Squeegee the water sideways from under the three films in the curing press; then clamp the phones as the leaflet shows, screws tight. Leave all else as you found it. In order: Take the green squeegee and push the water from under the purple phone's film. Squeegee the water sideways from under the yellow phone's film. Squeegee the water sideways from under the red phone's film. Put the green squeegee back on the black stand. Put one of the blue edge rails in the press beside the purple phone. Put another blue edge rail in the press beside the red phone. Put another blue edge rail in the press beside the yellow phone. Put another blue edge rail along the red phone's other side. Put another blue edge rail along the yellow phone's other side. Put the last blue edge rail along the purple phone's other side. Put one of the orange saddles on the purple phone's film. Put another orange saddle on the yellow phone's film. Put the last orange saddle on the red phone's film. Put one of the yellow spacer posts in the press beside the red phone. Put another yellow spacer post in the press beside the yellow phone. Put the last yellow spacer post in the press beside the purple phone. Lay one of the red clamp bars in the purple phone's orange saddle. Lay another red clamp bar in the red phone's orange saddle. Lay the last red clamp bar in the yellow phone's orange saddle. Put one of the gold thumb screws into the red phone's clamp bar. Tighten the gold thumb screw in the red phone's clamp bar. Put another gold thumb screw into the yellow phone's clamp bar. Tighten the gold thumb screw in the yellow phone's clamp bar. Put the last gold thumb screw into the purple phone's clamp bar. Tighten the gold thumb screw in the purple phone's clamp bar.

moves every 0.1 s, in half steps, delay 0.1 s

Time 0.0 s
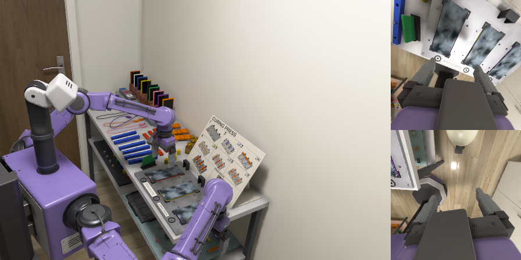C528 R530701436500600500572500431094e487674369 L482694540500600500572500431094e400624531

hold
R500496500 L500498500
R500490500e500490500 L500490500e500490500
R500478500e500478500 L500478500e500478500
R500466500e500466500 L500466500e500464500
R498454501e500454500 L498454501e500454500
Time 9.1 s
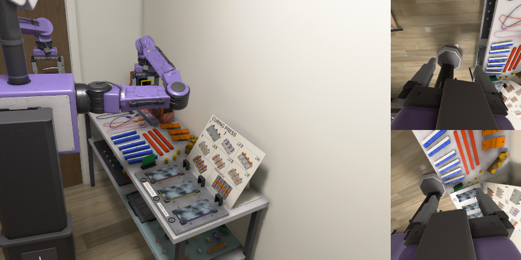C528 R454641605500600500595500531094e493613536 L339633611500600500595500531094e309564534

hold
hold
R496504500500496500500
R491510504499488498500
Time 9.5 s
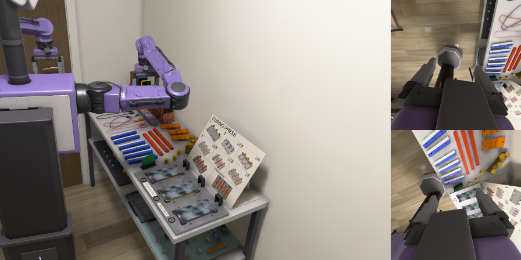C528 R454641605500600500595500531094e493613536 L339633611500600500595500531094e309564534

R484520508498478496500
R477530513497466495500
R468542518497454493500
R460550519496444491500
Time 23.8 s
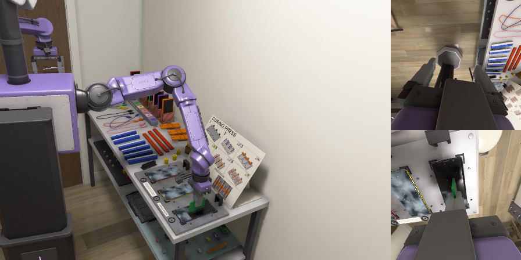C528 R521712495500600500551499414004e488602549 L339633611500600500595500531094e309563534

hold
hold
R490508516
R481508529
R474508542
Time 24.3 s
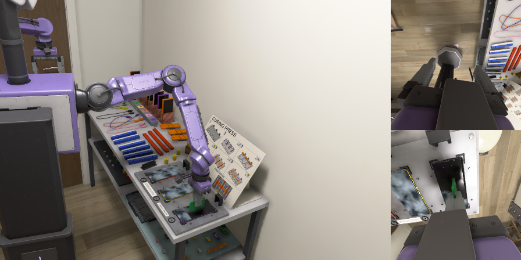C528 R520712496500600500551499414004e487601550 L339633611500600500595500531094e309564534

R472508547e487470511
R471506550
R468504544
R460496522
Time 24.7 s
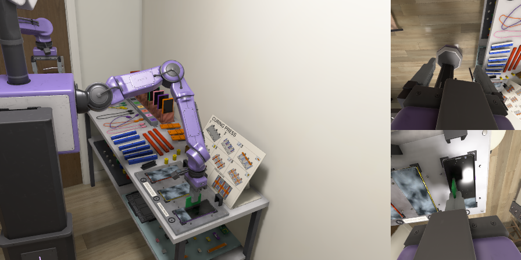C528 R516712503500600499551499414004e485596552 L339633611500600500595500531094e309564534

R452488492
R454488451
R465494424
R484508421e523548482
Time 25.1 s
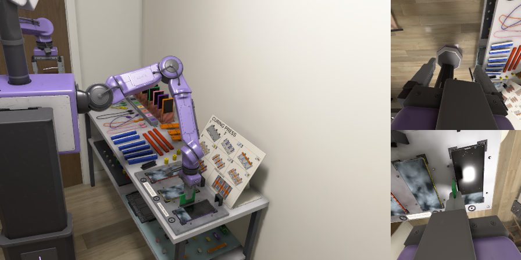C528 R510711501500600500551500414004e485595552 L339633612500600500595500531094e309564534

R504518436
R518516449
R525510455
R526508456
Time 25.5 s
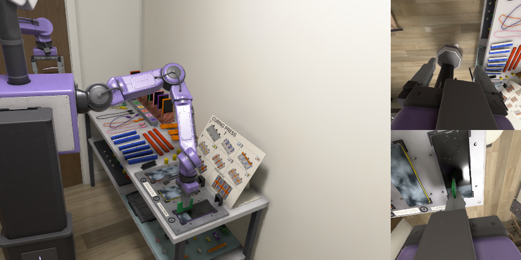C528 R510712491500600501551501414004e488602549 L339633611500600500595500531094e309564534

R528508453
R530506452
R529504455
R520496468
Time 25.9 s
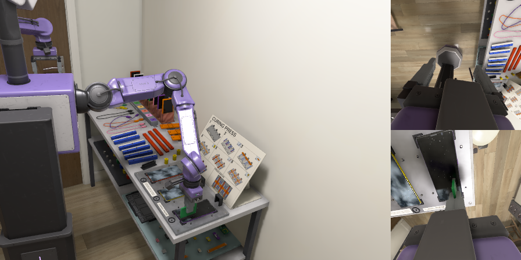C528 R514712484500600500551500414004e490608546 L339633611500600500595500531094e309564534

R509488487
R492488515
R475494541
R467506552
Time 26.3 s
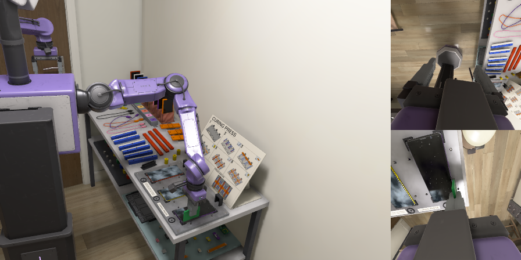C528 R515711482500600500551500414004e490606546 L340633611500600500595500531094e309564534

R468516549
R473516544
R474510544
R473508544
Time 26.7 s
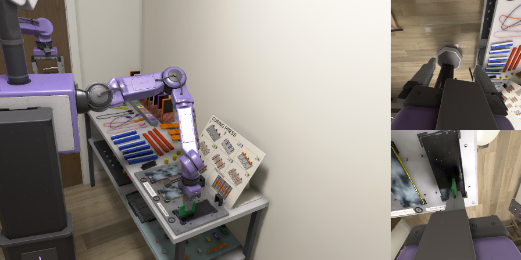C528 R510712490500600500551499414004e488602550 L339633611500600500595500531094e309564534

R471508550
R471506550
R470504552
R464496562
